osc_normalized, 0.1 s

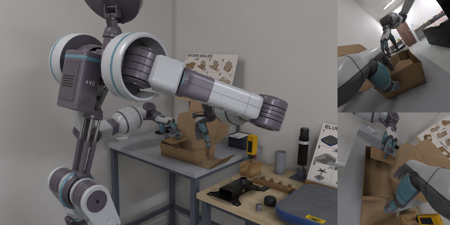R 642 14 118, 15 -1 -99, 48 87 7, 103, tips 21 -5 153, 30 119 155, 6 119 155. L 642 239 78, 4 -50 -86, -7 86 -51, 26, tips 22 -28 153, 21 -94 155, 9 -54 90. Base. Camera -732 -1121 637, 69 70 -21, 71 -70 0

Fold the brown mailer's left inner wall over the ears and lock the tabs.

[-0.017, 0.003, 0.001, 0.017, 0.003, -0.121, -1.00, 0.000, -0.009, -0.003, 0.000, 0.018, -0.003, 0.000, 0.009, 0.000, 0.000, 0.000, 0.000, 0.000, 0.000, 0.000, 0.58, 0.000, 0.000, 0.000, 0.000, 0.000, 0.000, 0.000, 0.000, 0.000, 0.000, 0.000, 0.000]
